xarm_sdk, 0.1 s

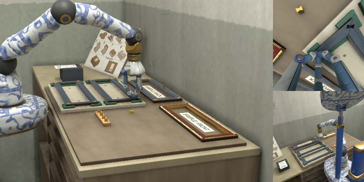R 588 -65 58, 1 0 -100, -26 97 0, 0, tips 0 -8 148, 6 3 148, -6 3 146. Base. Camera 25 -1866 554, 29 92 -25, 95 -30 0
arm.set_servo_cartesian([588.4, -65.4, 57.7, 179.9, 0.6, -164.9])
arm.set_gripper_position(0)
arm.move_thumb(0.0, -8.5, 147.5)
arm.move_index(6.5, 3.4, 147.6)
arm.move_middle(-6.0, 2.9, 146.2)
base.move(0.0, 0.0, 0.0)

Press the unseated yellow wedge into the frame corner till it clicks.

arm.set_servo_cartesian([587.5, -66.7, 39.6, 179.8, 0.0, -165.0])
arm.move_thumb(0.0, 1.6, 142.5)
arm.move_index(-6.5, -3.6, 139.6)
arm.move_middle(6.0, -3.1, 140.2)
base.move(-0.1, 0.0, 0.0)
